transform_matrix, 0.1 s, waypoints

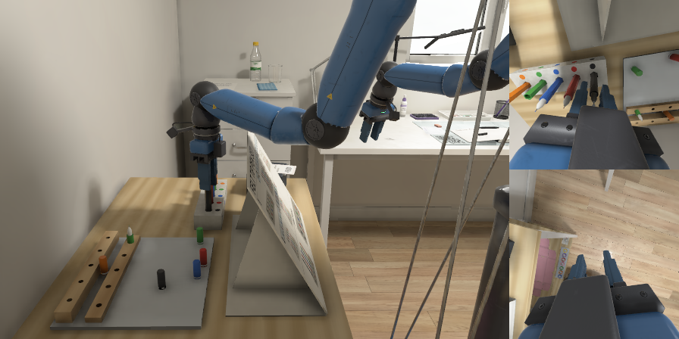R 657 81 952, 30 9 -95, 43 -90 5, 34. L 330 576 920, -1 0 -100, -94 34 1, 26. Base. Camera -696 461 1345, 94 0 -35, 0 -100 1
right matrix: 0.849 0.433 0.303 0.657 0.425 -0.900 0.095 0.081 0.314 0.048 -0.948 0.952; gripper: 0.034
left matrix: -0.335 -0.942 -0.005 0.330 -0.942 0.335 0.000 0.576 0.002 0.005 -1.000 0.920; gripper: 0.026
base: 0.000 0.000 0.000

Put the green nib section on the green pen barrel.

right matrix: 0.849 0.433 0.303 0.656 0.425 -0.900 0.095 0.081 0.314 0.048 -0.948 0.952
left matrix: -0.332 -0.943 -0.006 0.330 -0.943 0.332 0.000 0.576 0.002 0.005 -1.000 0.935; gripper: 0.034
base: 0.000 0.000 -0.001
